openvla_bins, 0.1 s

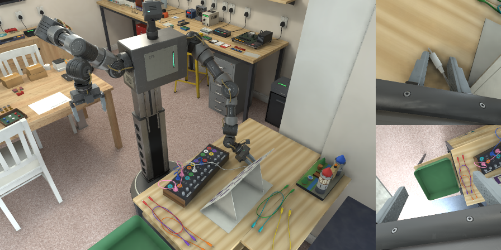R -418 -51 1254, 2 79 62, 81 -38 46, 110. L 407 239 1790, 73 68 5, -47 55 -69, 32. Base. Camera 2115, -2 -79 -62

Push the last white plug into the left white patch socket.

128 128 128 128 128 128 255 128 128 128 128 128 128 1 128 128 128
